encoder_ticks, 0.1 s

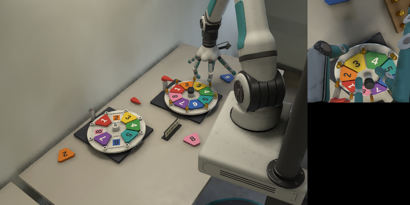R joints 54 29 114 1 37 -139, 341 -387 115, 1 1 -100, 11 99 1, 73, tips 0 -45 147, 113 -37 129, 26 36 147, -26 36 147, -112 -36 130. Torso joints 708. Base. Camera -21 733 912, 40 -66 -63, -89 -46 -7
2667,2374,3348,2058,2471,468,73,0,-45,147,113,-37,129,26,36,147,-26,36,147,-112,-36,130,708,0,0,2048

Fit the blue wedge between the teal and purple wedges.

2730,2422,3267,2049,2505,554,73,0,-45,147,113,-37,128,26,37,147,-26,36,147,-113,-37,129,708,0,0,2048
